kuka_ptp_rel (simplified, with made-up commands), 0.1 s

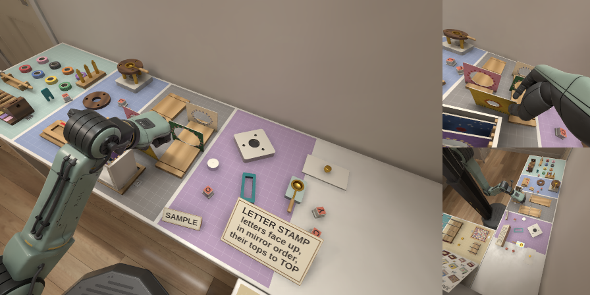R joints 27 1 132 12 -91 9, 526 -139 106, 17 20 -96, 89 -45 7, 6, tips 20 39 149, 21 74 150, 8 53 89, -13 48 79. Torso joints 601. Base. Camera 155 -409 619, 61 9 -78, 20 -98 5

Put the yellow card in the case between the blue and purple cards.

PTP_REL {A1 -2.64, A2 0.31, A3 0.14, A4 -4.18, A5 -0.49, A6 0.03}
GRIP(6.3)
